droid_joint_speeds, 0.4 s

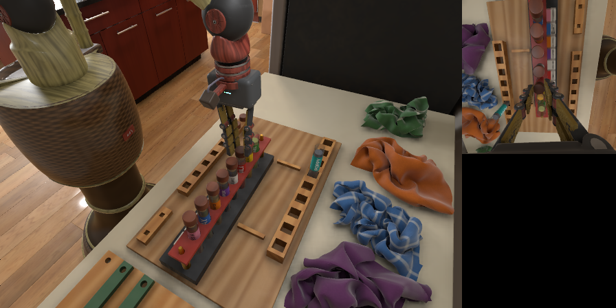R joints 11 19 31 87 -1 39 -88, 623 -113 175, 6 -2 -100, -98 20 -6, 24. Torso joints 252. Camera 759 -543 595, -25 67 -70, 95 31 -4

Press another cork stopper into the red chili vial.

[0.00, -0.01, 0.00, 0.01, 0.00, 0.00, 0.00, 0.73, 0.001]
